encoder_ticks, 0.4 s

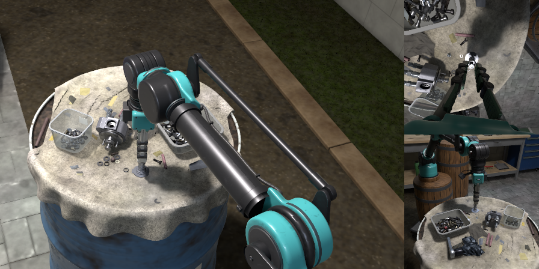R joints -53 51 91 0 90 -64, 718 634 79, 0 0 -100, -89 -46 0, 18. Camera -99 260 1009, 70 19 -69, 36 -93 11
1445,2627,3081,2048,3069,1316,18

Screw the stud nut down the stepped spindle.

1445,2628,3080,2049,3070,750,18
